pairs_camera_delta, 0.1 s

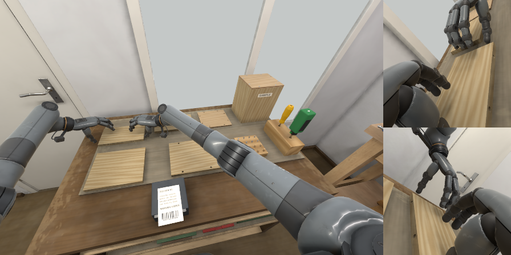R -273 22 734, -52 56 64, -83 -49 -26, 60, tips 17 8 123, 27 85 125, 6 85 125, -16 85 121. L -456 33 725, 19 58 79, -69 65 -32, 85, tips 17 4 124, 28 -97 125, 6 -98 124, -17 -97 121. Base. Head -8 43. Camera 576, 0 -73 -68

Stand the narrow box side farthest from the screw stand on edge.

R: position x=+0 y=+0 z=+1 rotation rx=+0.0 ry=+0.0 rz=+0.0 grip=+1 thumb thumb_x=+0 thumb_y=+0 thumb_z=+0 index index_x=+0 index_y=+0 index_z=+0 middle middle_x=+0 middle_y=+0 middle_z=+0 ring ring_x=+0 ring_y=+0 ring_z=+0 | L: position x=+0 y=+0 z=+1 grip=-1 thumb thumb_x=+0 thumb_y=+0 thumb_z=+0 index index_x=+0 index_y=+0 index_z=+0 middle middle_x=+0 middle_y=+0 middle_z=+0 ring ring_x=+0 ring_y=+0 ring_z=+0 | base forward=+0 left=+0 turn_left=+0.0
